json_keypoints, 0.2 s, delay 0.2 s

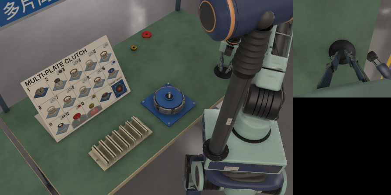R 501 14 23, -1 1 -100, -40 -92 0, 29. Base. Camera -616 339 1130, 63 4 -78, 7 -100 0
{"arm": {"points": [502.0, 13.7, 142.8, 510.7, 36.8, 22.9, 491.1, -8.0, 22.8]}, "base": [0.0, 0.0, 0.000]}

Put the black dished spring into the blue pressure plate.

{"arm": {"points": [491.5, 26.7, 166.7, 500.2, 49.7, 46.7, 480.7, 5.0, 46.6]}}
